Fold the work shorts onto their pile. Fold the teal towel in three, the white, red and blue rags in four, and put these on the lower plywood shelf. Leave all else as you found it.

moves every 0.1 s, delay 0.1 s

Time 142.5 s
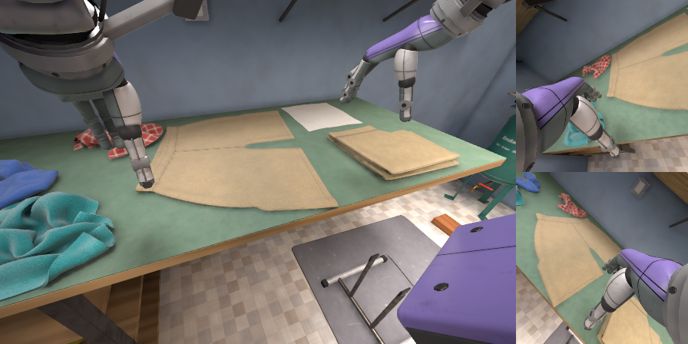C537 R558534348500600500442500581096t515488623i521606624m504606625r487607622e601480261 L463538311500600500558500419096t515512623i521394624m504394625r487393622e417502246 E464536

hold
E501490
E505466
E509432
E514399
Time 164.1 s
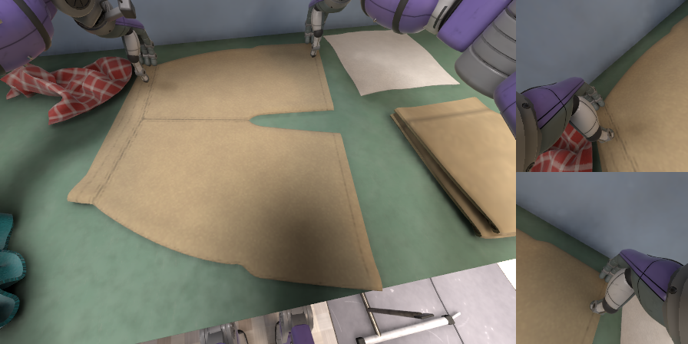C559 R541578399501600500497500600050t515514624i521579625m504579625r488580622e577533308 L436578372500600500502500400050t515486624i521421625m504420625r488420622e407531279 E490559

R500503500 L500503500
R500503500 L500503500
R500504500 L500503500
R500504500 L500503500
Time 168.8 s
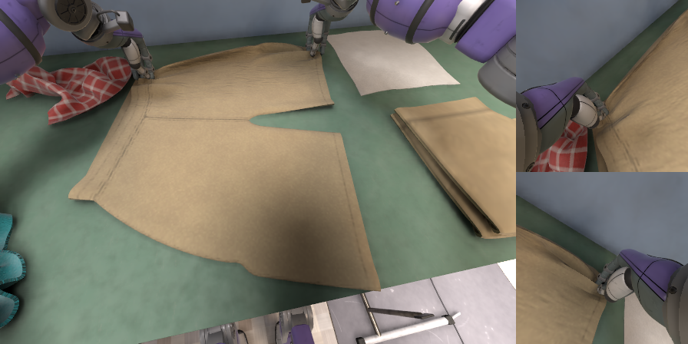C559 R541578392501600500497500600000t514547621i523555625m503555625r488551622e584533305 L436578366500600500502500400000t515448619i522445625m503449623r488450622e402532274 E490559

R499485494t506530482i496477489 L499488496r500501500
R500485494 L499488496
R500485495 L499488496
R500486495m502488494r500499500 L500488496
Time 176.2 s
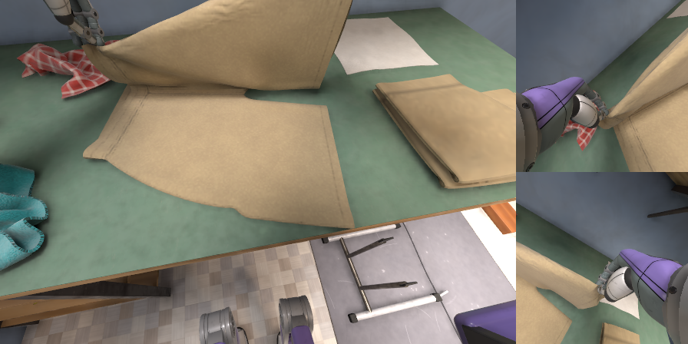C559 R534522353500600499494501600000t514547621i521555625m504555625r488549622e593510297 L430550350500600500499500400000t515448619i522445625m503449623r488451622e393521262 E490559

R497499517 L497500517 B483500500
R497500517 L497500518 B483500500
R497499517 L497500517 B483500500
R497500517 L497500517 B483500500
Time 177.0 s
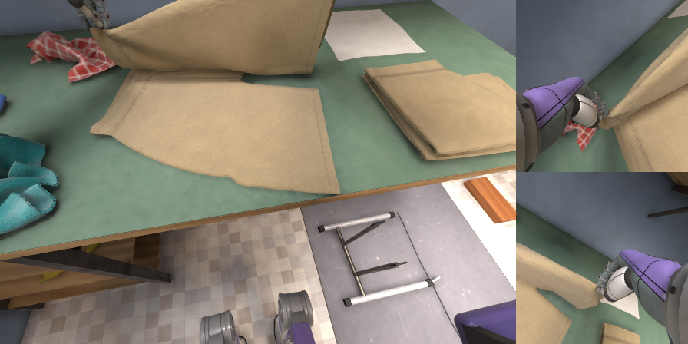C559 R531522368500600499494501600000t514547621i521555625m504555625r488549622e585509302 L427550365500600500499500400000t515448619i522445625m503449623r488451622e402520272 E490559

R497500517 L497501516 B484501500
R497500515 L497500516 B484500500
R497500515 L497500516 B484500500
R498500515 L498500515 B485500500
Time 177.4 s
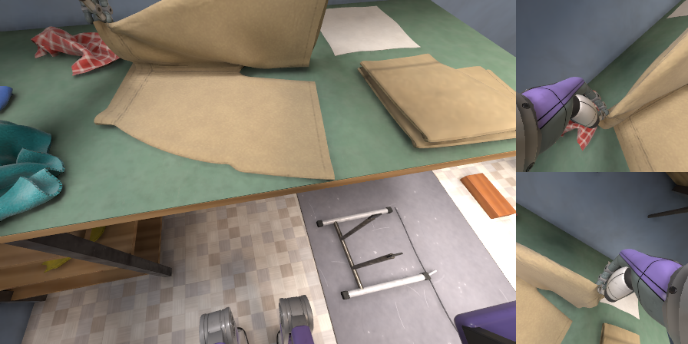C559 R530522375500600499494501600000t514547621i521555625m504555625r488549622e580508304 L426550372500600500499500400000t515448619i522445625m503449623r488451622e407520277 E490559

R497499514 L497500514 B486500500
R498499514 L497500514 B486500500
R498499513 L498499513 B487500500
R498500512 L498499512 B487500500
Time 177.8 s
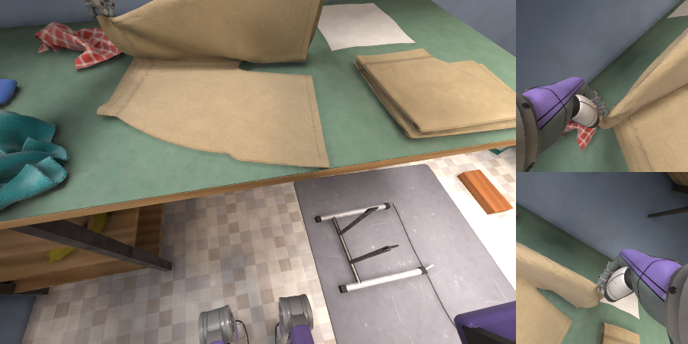C559 R529522380500600499494501600000t514547621i521555625m504555625r488549622e576507306 L425550377500600500499500400000t515448619i522445625m503449623r488451622e412519281 E490559

R498500511e491495501 L498500511 B488500500
R498500511 L498500511 B489500500
R498499509 L498500510 B490500500
R499500509 L499500509 B491500500
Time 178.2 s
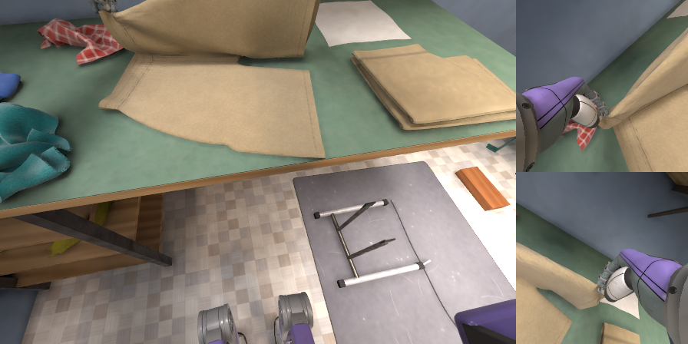C559 R528522386500600499494501600000t514547621i521555625m504555625r488549622e570506307 L424550382500600500499500400000t515448619i522445625m503449623r488451622e420518286 E490559

R499499508 L499500508 B492500500
R499499507 L499500507 B493500500
R498499506 L499500506 B494500500
R499500505 L499500505 B495500500
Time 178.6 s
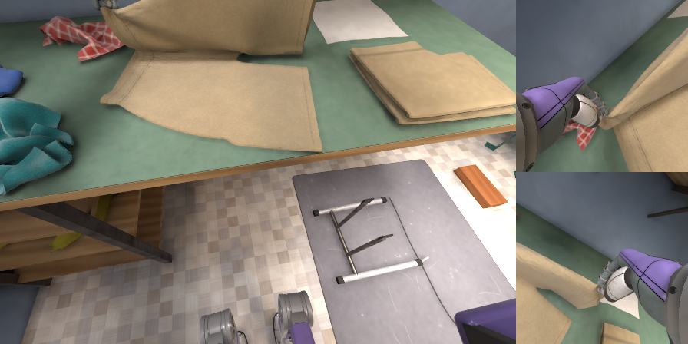C559 R528522389500600499494501600000t514547621i521555625m504555625r488549622e567505308 L424550385500600500499500400000t515448619i522445625m503449623r488451622e425517289 E490559

R499500504 L499500504 B496500500
R500500503 L499500503
B498500500
R500500501
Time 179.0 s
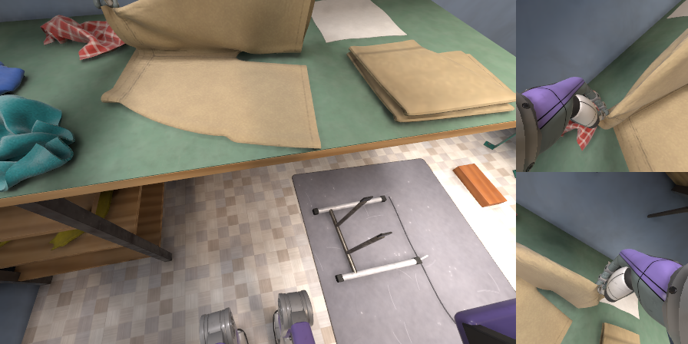C559 R527522390500600500494500600000t514547621i521555625m504555625r488549622e564505308 L424550387500600500499500400000t515448619i522445625m503449623r488451622e431516291 E490559

L500500500
hold
L500500501
hold
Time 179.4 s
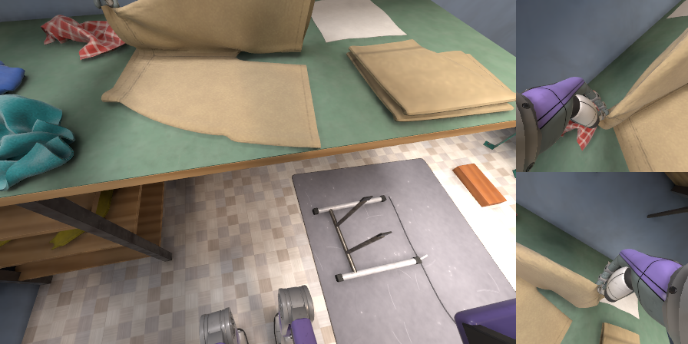C559 R527522390500600500494500600000t514547621i521555625m504555625r488549622e564505308 L424550387500600500499500400000t515448619i522445625m503449623r488451622e432516291 E490559

hold
hold
hold
R500500500 L500500500
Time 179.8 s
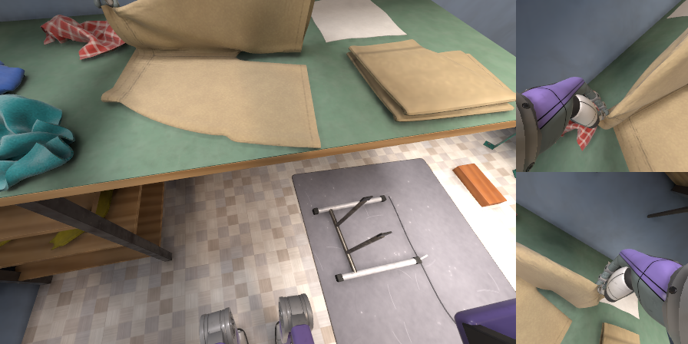C559 R527522390500600500494500600000t514547621i521555625m504555625r488549622e564505308 L424550387500600500499500400000t515448619i522445625m503449623r488451622e432516291 E490559

hold
hold
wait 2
E500496
E502477
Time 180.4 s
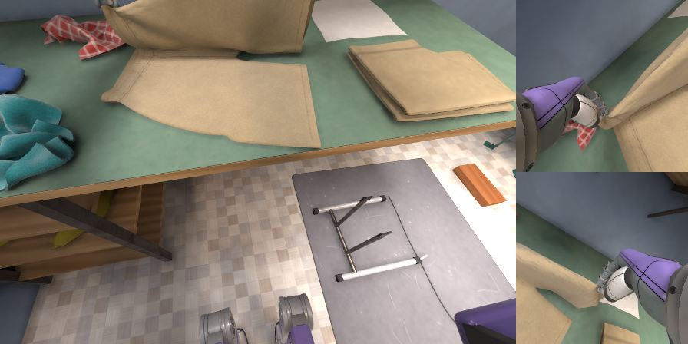C559 R527522390500600500494500600000t514547621i521555625m504555625r488549622e564505308 L424550387500600500499500400000t515448619i522445625m503449623r488451622e432516291 E490559

E505448
E507423
E508414
E507429
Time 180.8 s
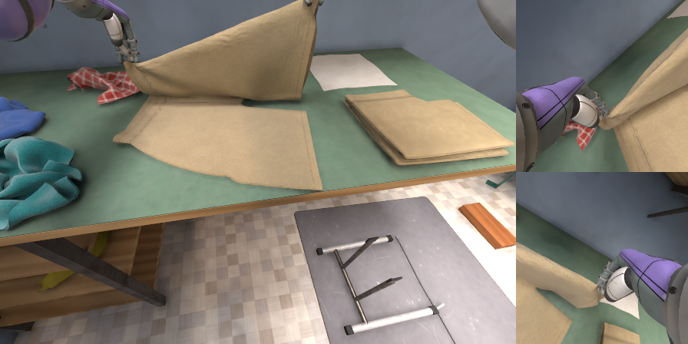C544 R532526387500600500497500600000t514547621i521555625m504555625r488549622e566509304 L428554387500600500497500400000t515448619i522445625m503449623r488451622e433520290 E491544

hold
hold
hold
hold
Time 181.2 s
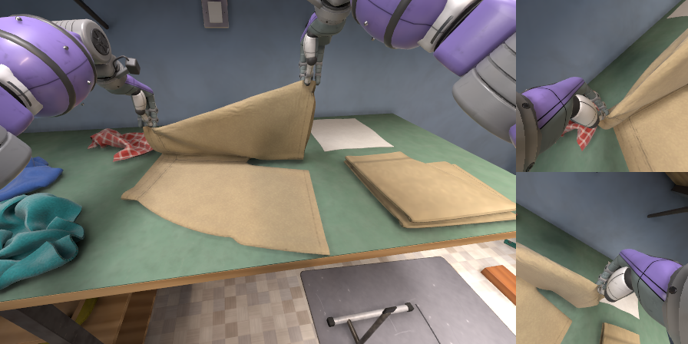C535 R534529385500600500499500600000t514547621i521555625m504555625r488549622e567512301 L430557387500600500495500400000t515448619i522445625m503449623r488451622e434523291 E492535

hold
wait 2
R500500493 L499500497
R500500486 L499501493
R500501482 L498502491
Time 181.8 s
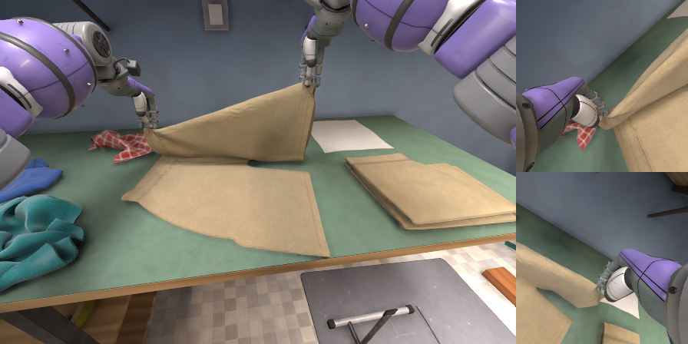C535 R534529383500600500499500600000t514547621i521555625m504555625r488549622e571513301 L430557386500600500495500400000t515448619i522445625m503449623r488451622e429524289 E492535

R499501482 L499502491
R500502482 L499502492
R500503482 L498502491
R500503481 L498502491
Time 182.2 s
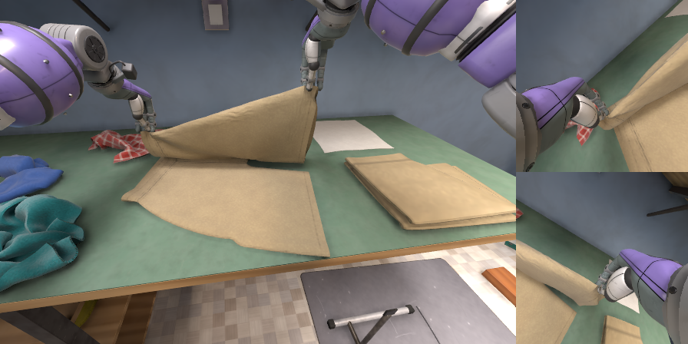C535 R534530376500600500499500600000t514547621i521555625m504555625r488549622e578515299 L430558383500600500495500400000t515448619i522445625m503449623r488451622e421526286 E492535

R499503480 L499503491
R499503480 L499503491
R499504480 L498504490
R499505480e513500494 L498504490
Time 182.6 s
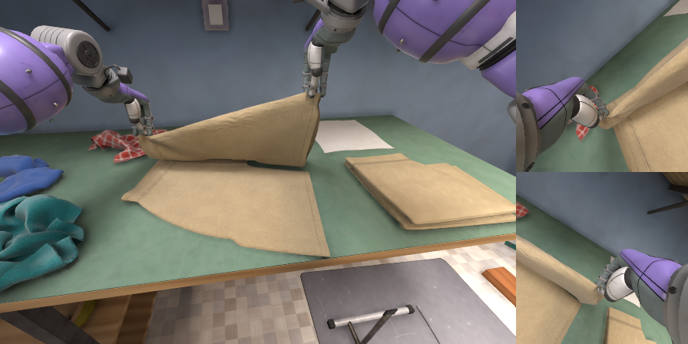C535 R533531367500600500499500600000t514547621i521555625m504555625r488549622e584517297 L429559379500600500495500400000t515448619i522445625m503449623r488451622e414528282 E492535

R499506479 L499504490
R499507478 L499504491
R499509477 L499505491
R499511477 L499507490
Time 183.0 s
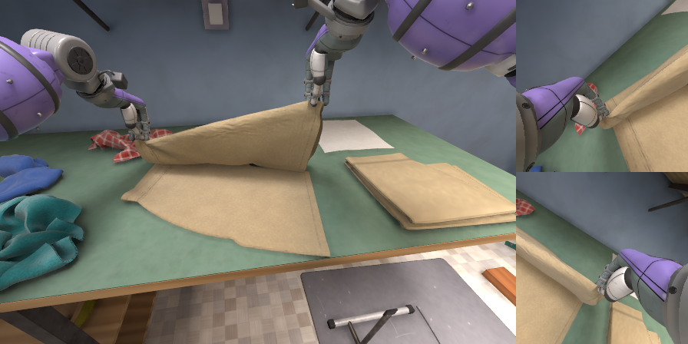C535 R533534358500600500499500600000t514547621i521555625m504555625r488549622e590518294 L429561375500600500495500400000t515448619i522445625m503449623r488451622e409530279 E492535

R499513477 L499507489
R499515477 L498508490
R499517477 L499508491
R498518478 L499508491
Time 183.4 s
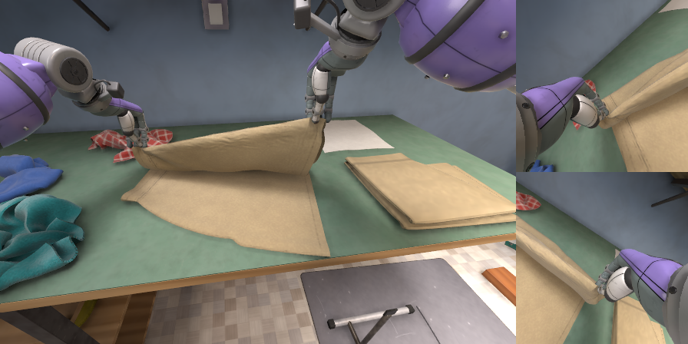C535 R532539350500600500499500600000t514547621i521555625m504555625r488549622e594521292 L428564371500600500495500400000t515448619i522445625m503449623r488451622e406531276 E492535

R498518478 L499509491e491502491
R498518479 L498508491e492501493
R499519480 L499507492e493502493
R499519482 L499508493
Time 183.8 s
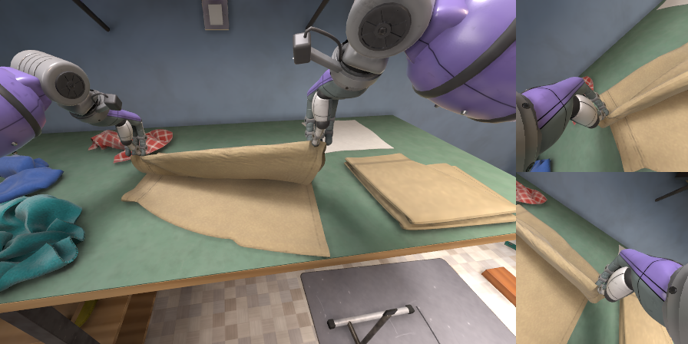C535 R531548339500600500499500600000t514547621i521555625m504555625r488549622e599525290 L428568367500600500495500400000t515448619i522445625m503449623r488451622e401533272 E492535

R499519483 L499507493
R499520484 L499507493
R499520484 L499507494
R499520485 L499507495
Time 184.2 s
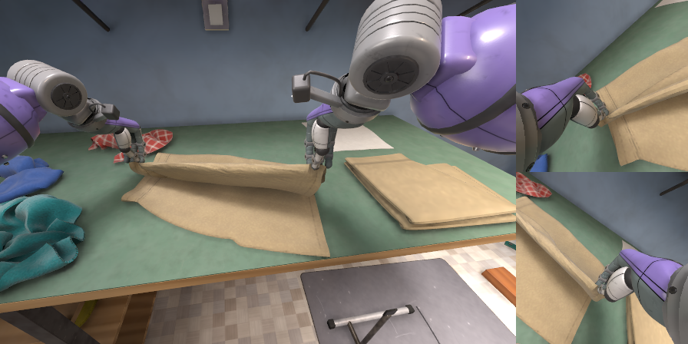C535 R531556333500600500499500600000t514547621i521555625m504555625r488549622e601528288 L427571364500600500495500400000t515448619i522445625m503449623r488451622e399535271 E492535

R499519486e506505496 L499507495
R499519487e503504497 L499507495
R499518487 L499507495
R499517488 L499506496
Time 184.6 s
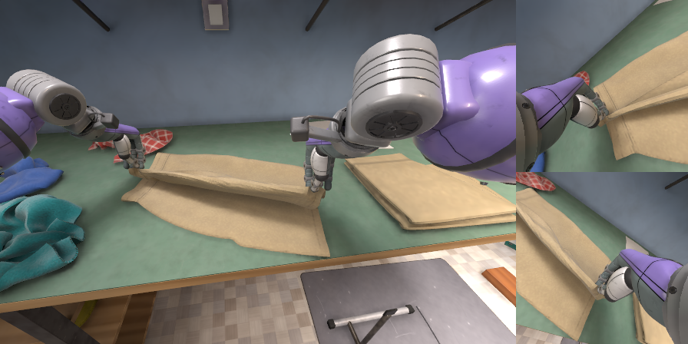C535 R530565326500600500499500600000t514547621i521555625m504555625r488549622e604532287 L427574361500600500495500400000t515448619i522445625m503449623r488451622e397537268 E492535

R500516489 L499506496
R500516490 L499506496
R500515490 L499506496
R500515490 L499506497
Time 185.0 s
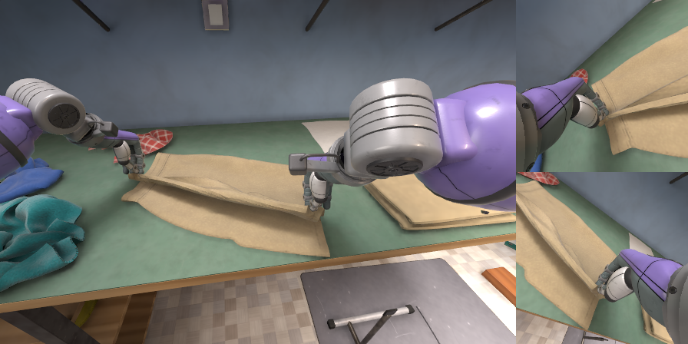C535 R529572322500600500499500600000t514547621i521555625m504555625r488549622e604535286 L427577360500600500495500400000t515448619i522445625m503449623r488451622e396538267 E492535

R500514491 L499506497
R499514492 L500506497
R499513492 L499505497
R500509495 L499503498
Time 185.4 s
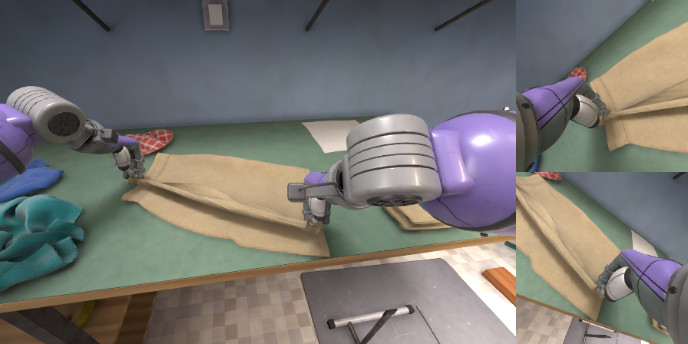C535 R529578318500600500499500600000t514547621i521555625m504555625r488549622e605538286 L427579358500600500495500400000t515448619i522445625m503449623r488451622e395539265 E492535

hold
hold
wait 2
R500501499499499500500 L500501499
R500502498497499499500t505524487i498480491m501490496r500502500 L500503498t504482489i498520491m502506497r500498500
